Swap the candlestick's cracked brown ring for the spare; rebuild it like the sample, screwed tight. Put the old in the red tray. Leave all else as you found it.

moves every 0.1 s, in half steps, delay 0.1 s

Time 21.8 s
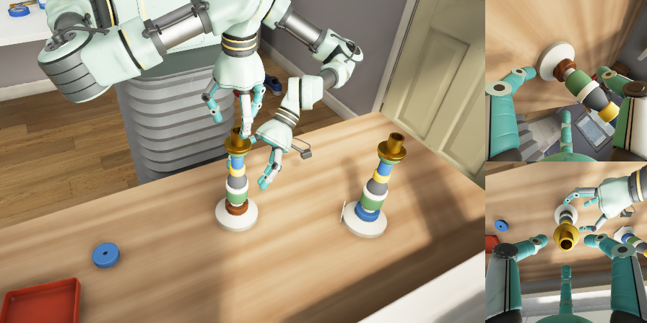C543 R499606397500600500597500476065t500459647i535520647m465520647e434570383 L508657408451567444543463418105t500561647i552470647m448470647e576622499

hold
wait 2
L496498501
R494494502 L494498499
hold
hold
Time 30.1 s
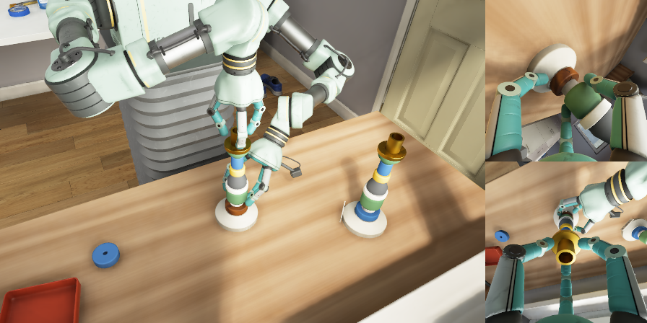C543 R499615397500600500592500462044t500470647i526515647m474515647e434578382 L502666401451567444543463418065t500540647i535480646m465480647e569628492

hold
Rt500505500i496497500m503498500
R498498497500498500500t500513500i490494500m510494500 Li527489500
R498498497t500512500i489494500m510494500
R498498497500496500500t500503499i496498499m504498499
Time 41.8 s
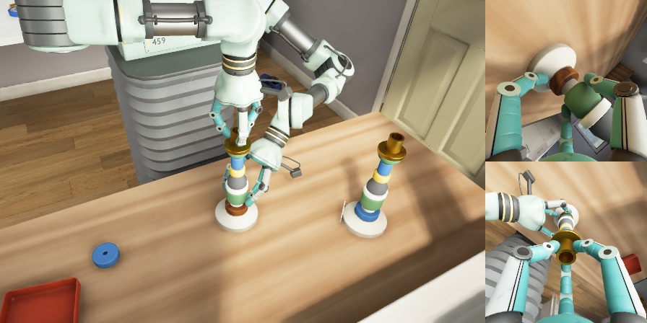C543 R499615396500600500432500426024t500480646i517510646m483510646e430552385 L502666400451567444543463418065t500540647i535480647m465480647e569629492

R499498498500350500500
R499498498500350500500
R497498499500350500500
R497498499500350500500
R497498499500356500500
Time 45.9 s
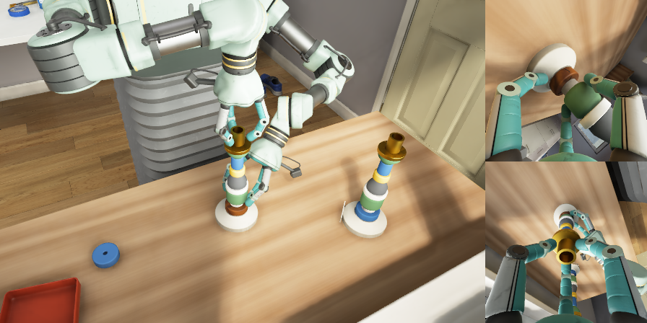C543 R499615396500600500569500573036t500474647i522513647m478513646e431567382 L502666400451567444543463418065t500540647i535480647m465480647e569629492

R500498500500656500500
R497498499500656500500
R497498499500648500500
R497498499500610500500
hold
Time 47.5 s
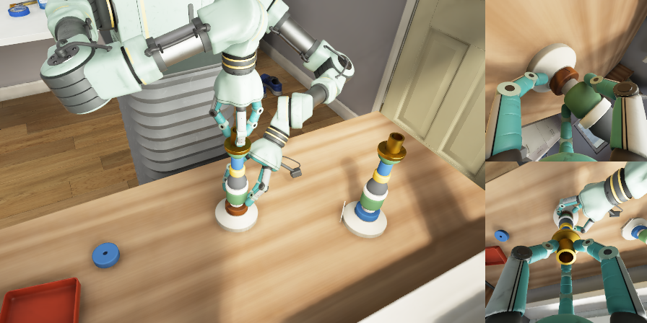C543 R499615396500600499593499463028t500478647i519511647m481511647e433576382 L502666400451567444543463418065t500540647i535480647m465480647e569629492

R497498499500410500500t500512495i487492494m512493494
R499498498500376500500
R499498498500360500500i489492494e493470500
R499498498500354500500
R499498498500352500500i490492494
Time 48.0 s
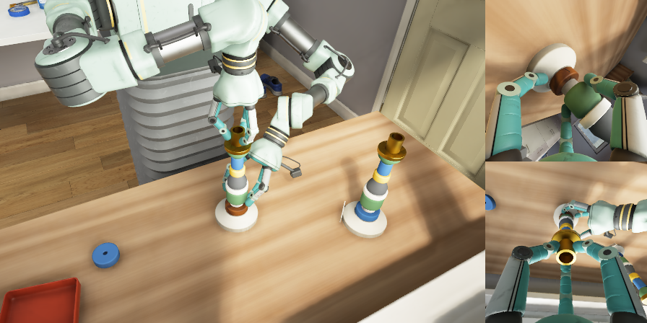C543 R499615396500600500599500517025t500480647i517511646m482510646e432572382 L502666400451567444543463418065t500540647i535480647m465480647e569629492

R499498498500350500500
R497498499500350500500
R497498499500350500500
R498498501500350500500
R498498501500350500500e498474504
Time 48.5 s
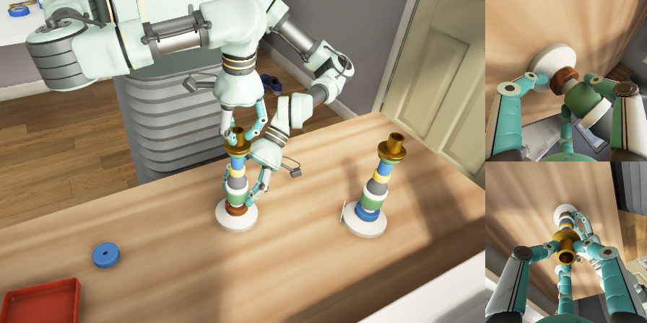C543 R499615396500600500539500592024t500480647i517511646m482510646e431565382 L502666400451567444543463418065t500540647i535480647m465480647e569629492

R498498501500350500500
R497498499500350500500i490491495m512495495 Li528487499
R497498499500350500500
R497498499500350500500
R498498501500350500500
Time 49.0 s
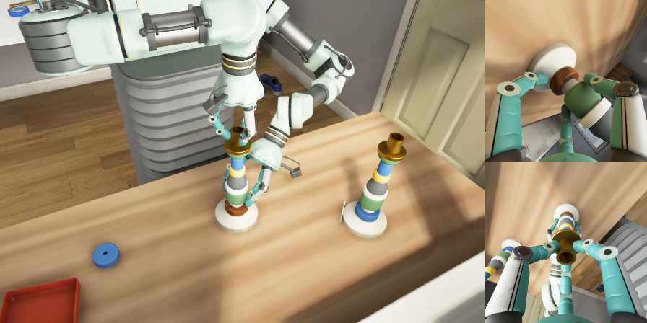C543 R499615396500600500444500583024t500480647i517510646m482510646e430559383 L502666400451567444543463418065t500540647i535480646m465480647e569629492

R498498501500350500500
R497498499500350500500
R497498499500350500500 Li527487500
R497498499500350500500e501486504
R497498499500350500500
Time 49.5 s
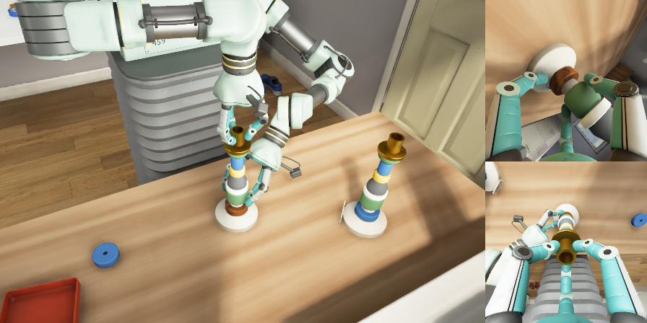C543 R499615396500600500400500497024t500480647i517510646m482510646e430554384 L502666400451567444543463418065t500540647i535480646m465480647e569629492

R497498499500350500500
R497498499500350500500
R497498499500350500500
R497498499500350500500
R497498499500350500500
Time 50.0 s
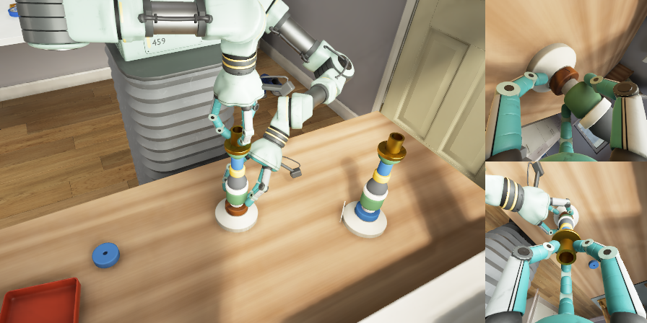C543 R499615396500600500448500415024t500480647i518510646m483510646e430551385 L502666400451567444543463418065t500540647i535480646m465480647e569629492

R497498499500350500500
R497498499500350500500
R497498499500350500500
R497498499500356500500
R499498498500394500500
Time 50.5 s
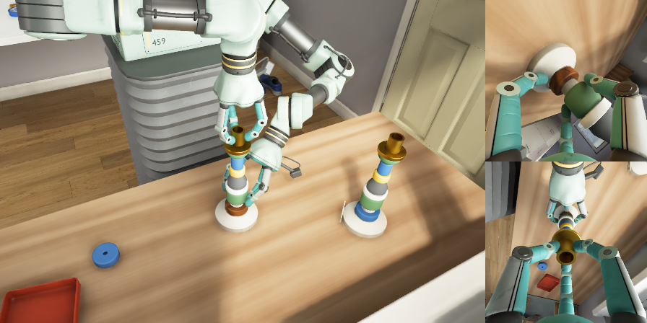C543 R499614396500600500544500410024t500480647i518510646m483510646e430548387 L502666400451567444543463418065t500540647i535480646m465480647e569629492

R499498498500436500500 Li527487501
hold
Li526487501
hold
hold
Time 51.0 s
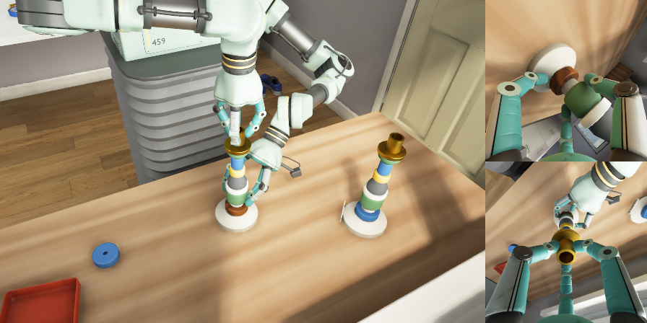C543 R499614396500600500580500440024t500480647i518510646m483510646e430547387 L502666400451567444543463418065t500540647i535480647m465480647e569629492

R498498501500502500500t500507497i492493496m509496496
R498498501500508500500t500503499i497498499m503499499 Li526486500
R498498501500526500500t500499500i501500500m499500500
R497498499500550500500t500498500i502501500m498501500
R497498499500588500500t500497500i503502500m497501500e498514494
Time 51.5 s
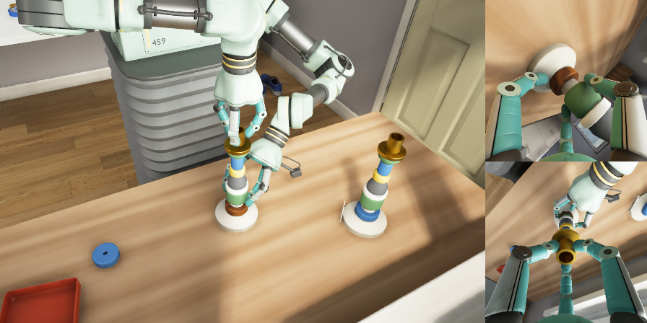C543 R499614396500600500576500435028t500478647i519510647m481511647e430547387 L502666400451567444543463418065t500540647i535480647m465480647e569629492

R497498499500618500500t500497500i503502500m497502500
R497498499501640497500t500497500m498501500
R497498499499650498500i501501500
R498498501500654500500m499500500
R498500501500656500500
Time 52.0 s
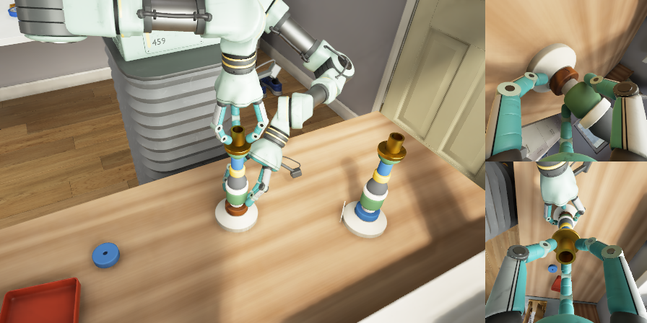C543 R499614396500600500494500400035t500474647i522513647m478513646e429549386 L502666400451567444543463418065t500540647i535480647m465480647e569629492

R498500501502656499500
R497498499502656499500
R497498499500656500500e500524493 Li527487500
R497498499500656500500
R498500501500656500500
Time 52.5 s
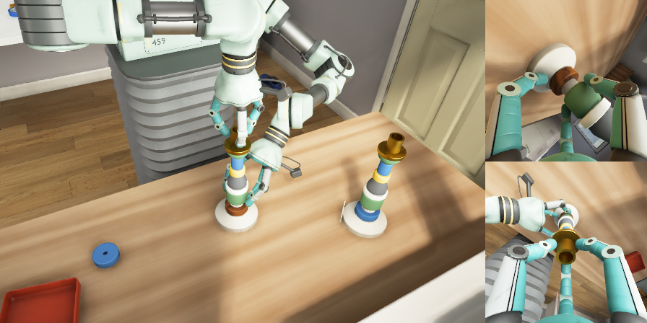C543 R499614396500600500416500445035t500474647i522513647m478513647e429552385 L502666400451567444543463418065t500540647i535480647m465480647e569629492

R497498499500656500500
R497498499500656500500
R497498499500656500500
R498498501500656500500
R498498501500656500500e503530493
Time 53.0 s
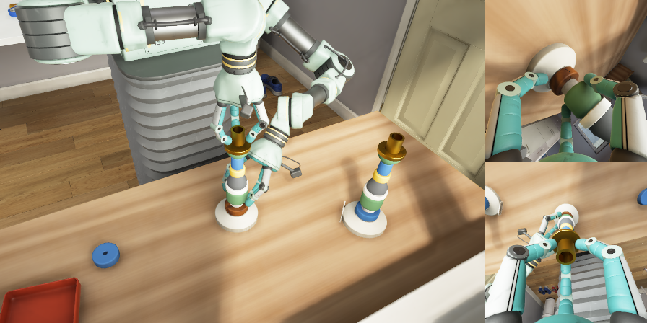C543 R499614396500600500410500545035t500474647i522513647m478513647e430556384 L502666400451567444543463418065t500540647i535480647m465480647e569629492

R498500501500656500500
R497500499500656500500
R497500499500656500500
R497498499500656500500
R498498501500656500500
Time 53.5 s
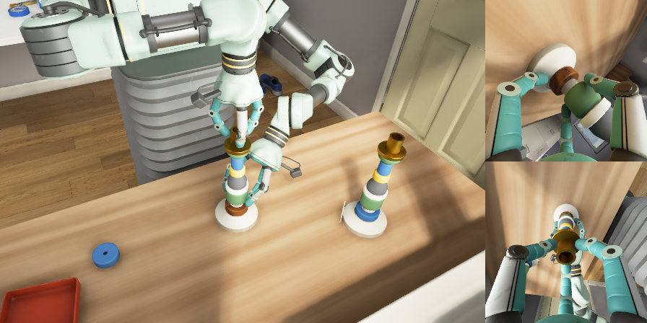C543 R499614396500600500493500600035t500474647i522513647m478513647e430561383 L502666400451567444543463418065t500540647i535480647m465480647e569629492

R498498501500656500500
R500498500500656500500e508538497
R499500498500656500500
R499498498500656500500
R497500499500654500500
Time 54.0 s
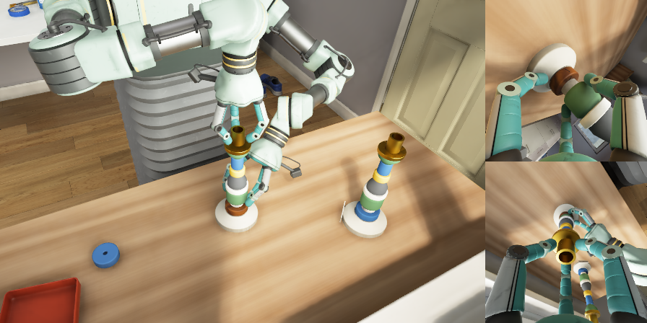C543 R499614396500600500583500556035t500474647i522513647m478513647e431567382 L502666400451567444543463418065t500540647i535480647m465480647e569629492

R497498499500654500500
R497498499499648498500
R497498499499610498500
hold
R498500501502528499500
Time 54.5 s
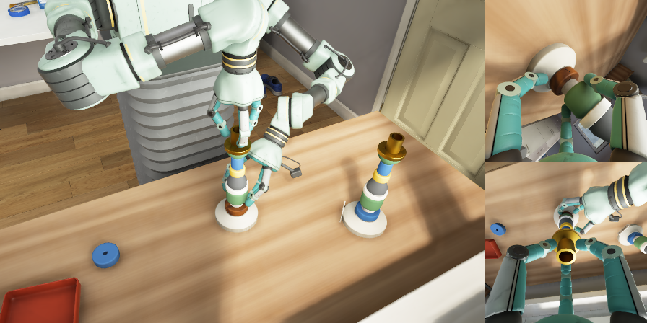C543 R499614396500600499594500465035t500474647i522513647m478513647e433574382 L502666400451567444543463418065t500540647i535480647m465480647e569629492

hold
hold
R497498499500500500500
Rt500505500i496498500m504498500
Rt500506500
R498498501500498500500t500506500i495497500m504498500
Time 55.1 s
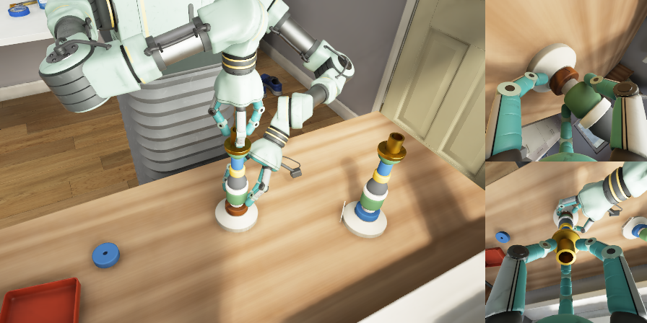C543 R499614396500600500592500461034t500475647i521512647m478512647e433575382 L502666400451567444543463418065t500540647i535480647m465480647e569629492

R498500501500496500500t500501500i495497500m504498500 Li527487499
Rt500502499i499499499m501499499
R497500499500494500500t500506497i495497497m506497497
R497500499500488500500t500510496i490494495m510495495
R497498499500452500500t500512495i488492494m513493494
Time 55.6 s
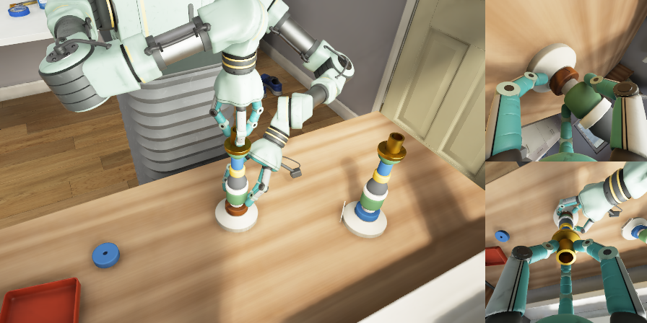C543 R499614396500600500593500462026t500479647i518511647m481510646e433575382 L502666400451567444543463418065t500540647i535480646m465480647e569629492

R500498500500410500500
R499498498500376500500e496472501
R499498498500360500500
R498498501500354500500t500507497i492495496m508496496 Li526486500
R498498501500350500500
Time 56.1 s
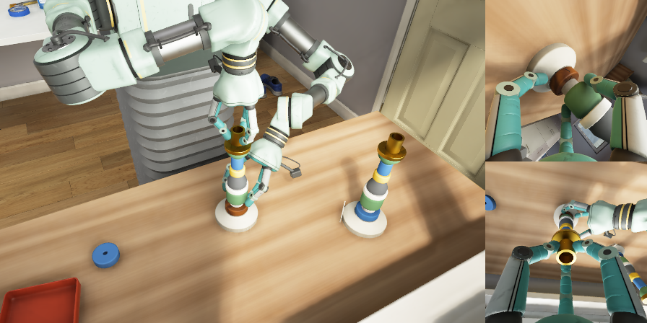C543 R499614396500600500599500517024t500480647i517510646m482510646e432571382 L502666400451567444543463418065t500540647i535480646m465480647e569629492

R498498501500350500500
R498498501500350500500 Li526486501
R500498500500350500500e498472504
R498498501500350500500
R498498501500350500500
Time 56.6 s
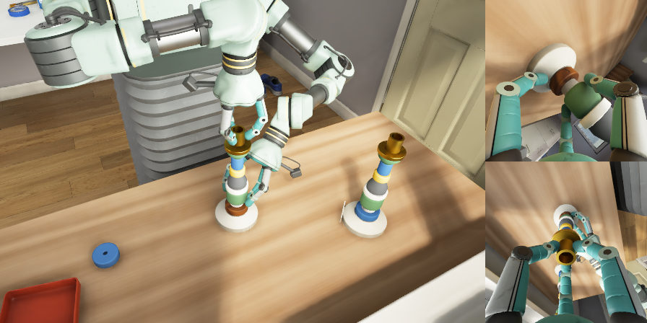C543 R499614396500600500539500592025t500480647i517510646m482510646e431564383 L502666400451567444543463418065t500540647i535480646m465480647e569629492

R498498501500350500500
R498498501500350500500
R498498501500350500500
R498498501500350500500
R498498501501350502500
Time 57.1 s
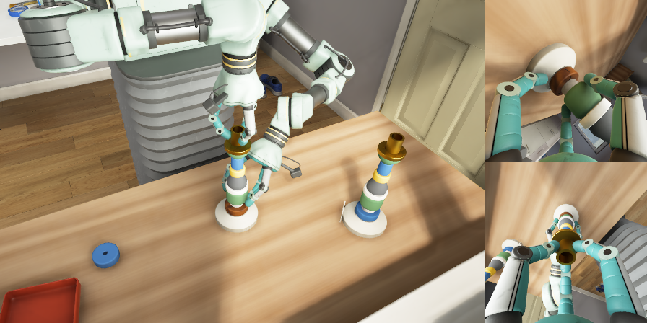C543 R499614396500600499444500583025t500480647i517510646m482510646e430558383 L502666400451567444543463418065t500540647i535479646m465480647e569629492

R498498501501348502500t500508497i492494496m509496497e501484504
R498498501501350502500 Li526487501
R498498501502350499500t500509496i491493495m509495496
R497498499502350499500m509495496
R497498499502350499500i490493495
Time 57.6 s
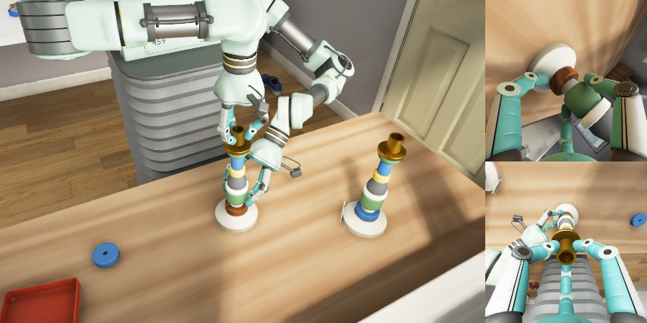C543 R499614396500600500400500497025t500480647i518510646m482510646e430554385 L502666400451567444543463418065t500540647i535480647m465480647e569629492

R497498499500350500500m510494496
R498498501500350500500m510494495
R497498499500348500500i489493495
R497498499500348500500
R497498499500350500500
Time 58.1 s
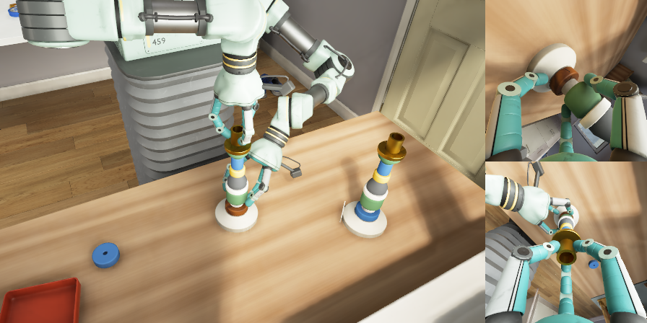C543 R499614396500600500448500414025t500480646i518510646m482510646e430550386 L502666400451567444543463418065t500540647i535480647m465480647e569629492

R497498499500350500500
R497498499500350500500t500507497i492494496m508495496
R497498499500350500500t500508497i491494496 Li527487500
R497496499500356500500t500509497i490493495m510494495
R498492501500394500500t500510496i488493494m511493494
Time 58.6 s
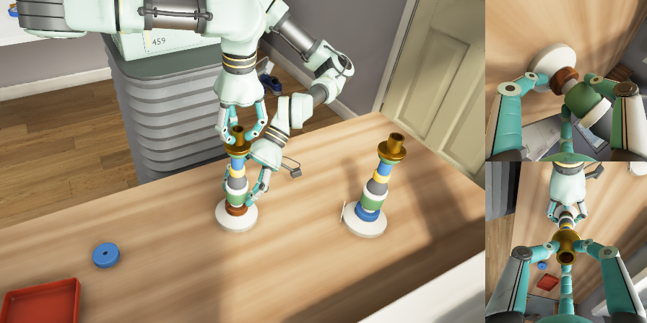C543 R499614396500600500544500410025t500480646i518510646m482510646e430547387 L502666400451567444543463418065t500540647i535480647m465480647e569629492

R498488501
R500488500500474500500
Rt500509496i490494495m509494496
R497496499t500507497i491495496m507495497
hold
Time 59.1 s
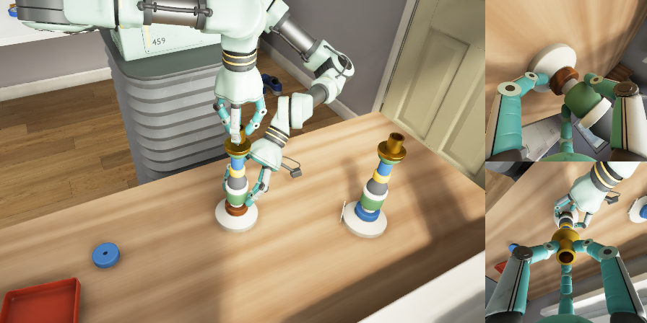C543 R499613396500600500580500440024t500480647i518510646m483510646e430545388 L502666400451567444543463418065t500540647i535480647m465480647e569629492

Li527486500
R497498499
R497496499 L498514504t500504500i530484498m497498500
R497488499500504500500i492495497m507495497 L505508511t500512500i539479495m490494500
R497476499500508500500i493495497 L516500523t500520500i548474490m483490500
R495458496500518500500t500506498 L538490547i549473488
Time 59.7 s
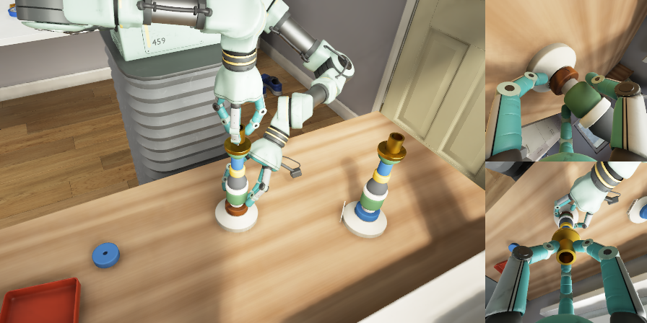C543 R499612396500600500580500439025t500480647i518510646m482510646e430545388 L503665400451567444543463418078t500548647i539478647m459476647e570628493

R489444488500526500500m506495497 L558480569i544476486
R473448467500536500500t500507497i492495496m507495496 L574460585500500500500i512493495
R455460443500544500500t500508497i491495496m508495496 L579450597503500498500i502498499
R440480425500548500500t500509496i490494495m509494495 L563424576512500489500i489505504
R432498413500548500500m509494496e441518477 L538402549523502480500i481510506
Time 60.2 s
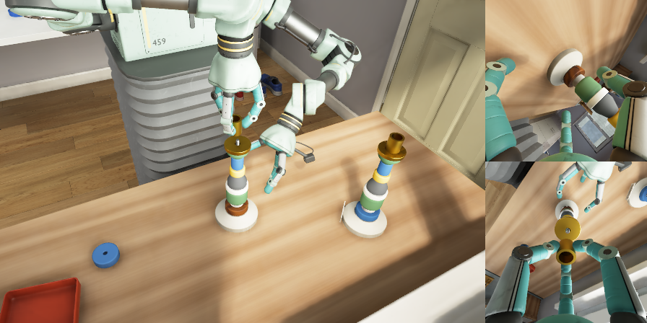C543 R496605392500600500568500427025t500480647i518510646m482510646e426541388 L513661412451568445543464418122t500561647i575458640m448470647e577622506

R432520413500548500500 L511390517530502473500i482510505
R438542418500550500500t500508497 L492388496536502467500
R450566435500550500500 L482390483537500466500i494503501
R460584447500550500500 L479390480539500465500
R466598460500548500500 L479390480539500465500
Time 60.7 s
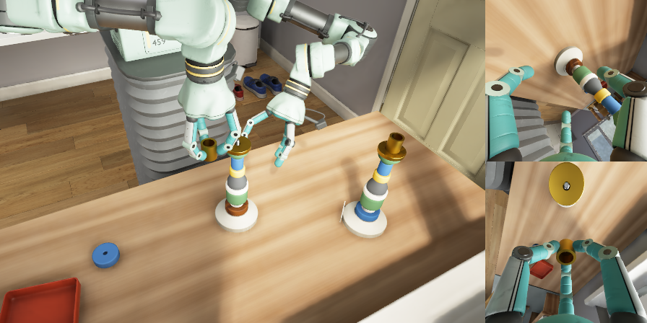C543 R485609376500600500540500408025t500480647i518510646m482510646e415546384 L517643417463583459537473411107t500561647i554469646m447470647e582605496

R469608465497548499500 L478390481539500465500
R471614467497548499500 L477392479537500466500
R472616468497550499500 L476394478537500466500
R472618468500550500500 L469398472538500467500
R474618469500550500500 L462408465535500469500
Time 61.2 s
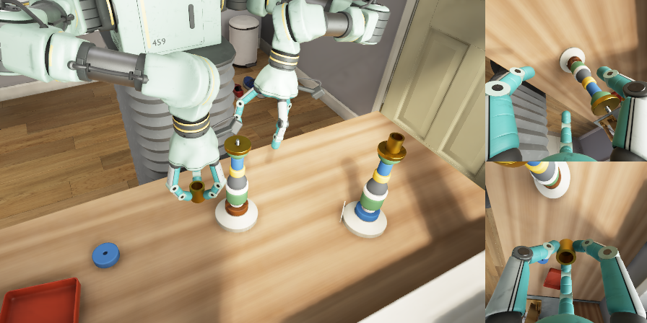C543 R479630368500600500508500400025t500480647i518510646m482510646e411559379 L514623413484597482533488406106t500561647i553469646m447470647e575581469

R478618474500548500500 L455432453527500475500
R480618477499548498500 L447458446518500483500
R486620486499548498500 L444482441
R489618491499548498500 L444496441
R495602496500542500500 L451504448
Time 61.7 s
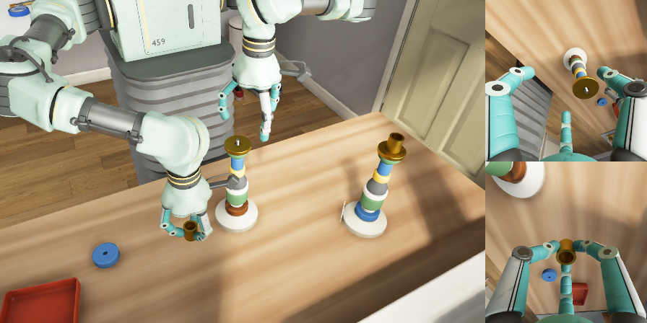C543 R475654362500600500476500403025t500480647i518510646m482510646e409575377 L506611404499600500532500405106t500561647i553469646m447470647e558562451

R498582501500534500500 L462504458
R499552503498522501500 L476502475
L488500489
hold
hold
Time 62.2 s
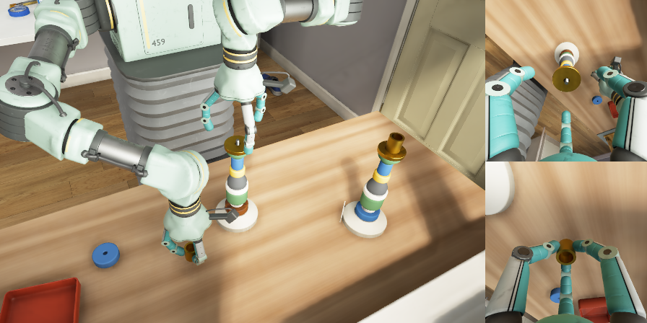C543 R475670362500600500455500411025t500480647i518510646m482510646e410586377 L499612396500600501532501405106t500561647i553469646m447470647e550562445

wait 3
R502496503 L501498504
hold
L503498505
R502496503
hold
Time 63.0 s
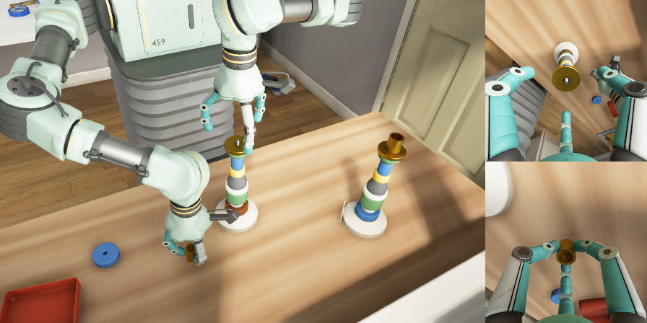C543 R475670362499600500455499411025t500480647i518510646m482510646e411586377 L499612396500600500532500405106t500561647i553469646m447470647e550562445

hold
L499498503
R499496503
Ri490495496m508494496
hold
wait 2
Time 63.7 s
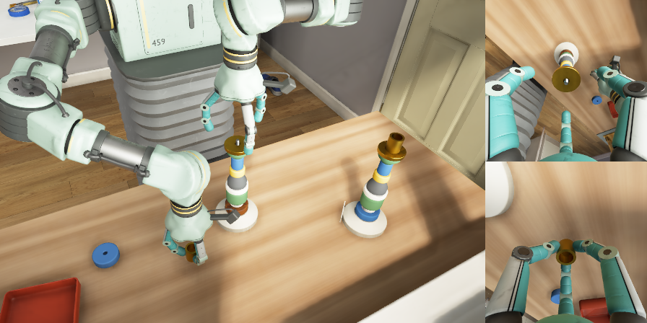C543 R475670362499600500455499411025t500480647i517510646m482510646e411586377 L499612396500600500532500405106t500561647i553469646m447470647e550562445

R499508503501500497500 L499512503t500494500i492504500m507504500
R499520503 L498530504499500498500t500490500i489506500m510506500
R499526503 L498550504t500491500i489506500m510506500
R499524503 L497560502t500493500i490506500m510506500
R501518502 L498556504t500495500i490506500m510506500
